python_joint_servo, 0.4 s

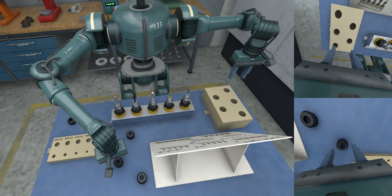R joints 91 30 -111 76 -84 71 -150, 546 -186 55, 1 -1 -100, 24 -97 1, 56. L joints 101 91 -84 123 100 -105 29, 316 397 237, 0 0 -100, -8 -100 0, 46. Torso joints 425. Base. Camera 760 -64 690, -64 6 -77, 13 99 -3
right.servo_j([1.596, 0.527, -1.936, 1.325, -1.470, 1.237, -2.610])
right.gripper.move(0.056)
left.servo_j([1.769, 1.588, -1.459, 2.146, 1.742, -1.834, 0.503])
left.gripper.move(0.046)
torso.move(0.425)
base.move(0.000, 0.000, 0.000)

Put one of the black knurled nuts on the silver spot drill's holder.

right.servo_j([1.591, 0.522, -1.936, 1.316, -1.471, 1.232, -2.613])
